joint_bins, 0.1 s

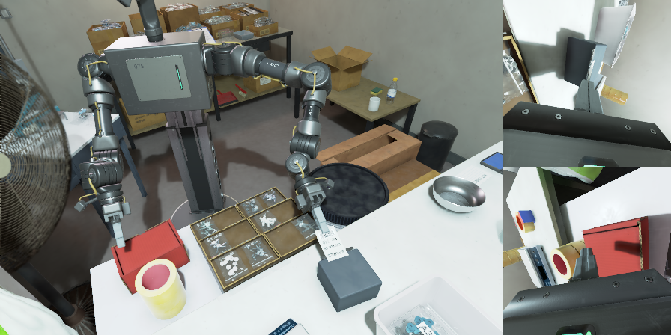R joints 38 -4 -17 86 -34 -83 -63, 691 -64 950, 62 14 -77, -67 -42 -62, 0. L joints 84 60 -121 88 6 -39 19, 699 529 961, 88 23 -41, 40 10 91, 0. Torso joints 774. Base. Camera 1217 359 1618, -78 -3 -62, 3 100 -8

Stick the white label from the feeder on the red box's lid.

128 128 128 128 128 128 128 0 129 135 127 144 135 124 117 0 128 128 128 128
